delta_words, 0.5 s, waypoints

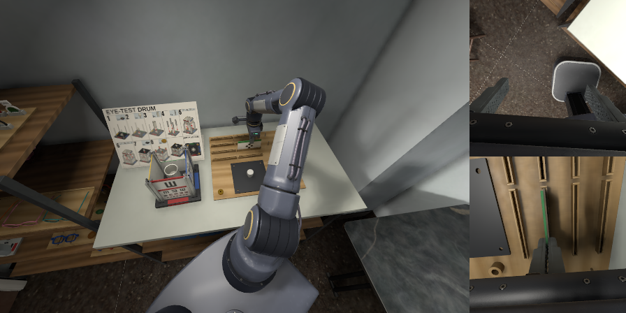R 88 682 636, 0 100 0, -14 0 99, 2. L -548 428 36, 0 100 0, 74 0 67, 110. Base. Head -42 52. Camera 1603, 0 79 61, 100 0 0

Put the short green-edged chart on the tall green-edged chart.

R left 39 up 104 near 15 cw 19 close 2 L right 0 tipaway 0 B500500500
